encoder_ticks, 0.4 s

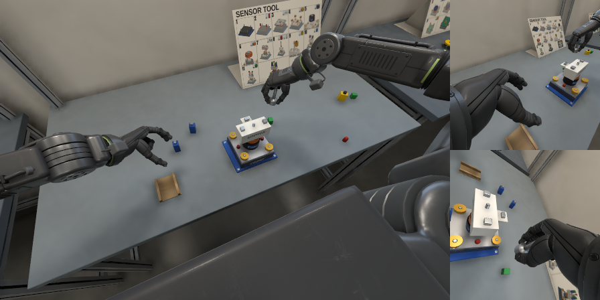R joints 100 80 -111 101 111 -48 -38, 486 -354 159, 0 -1 -100, 66 75 -1, 17, tips 13 24 105, 20 53 105, 4 54 105, -9 36 47, -18 35 42. L joints 88 51 -105 128 51 -32 90, 421 12 175, -22 -58 -79, -94 34 1, 66, tips 13 0 105, 20 -78 105, 5 -79 105, -8 -34 55, -18 -33 50. Torso joints 749. Base. Head -23 57. Camera 117 -28 585, 50 -21 -84, -39 -92 0
3188,2957,788,3200,3310,1506,1619,17,13,24,105,20,53,105,4,54,105,-9,36,47,-18,35,42,3051,2625,855,3504,2623,1683,3073,66,13,0,105,20,-78,105,5,-79,105,-8,-34,55,-18,-33,50,749,0,0,2048,1788,2699

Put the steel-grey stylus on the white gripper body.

3219,2894,794,3284,3454,1353,1332,2,15,44,98,18,42,101,4,46,102,-9,36,47,-18,34,43,2727,2408,1059,3448,2159,1524,3517,66,13,0,105,20,-78,105,5,-79,105,-8,-34,55,-17,-33,51,746,0,0,2048,1788,2699
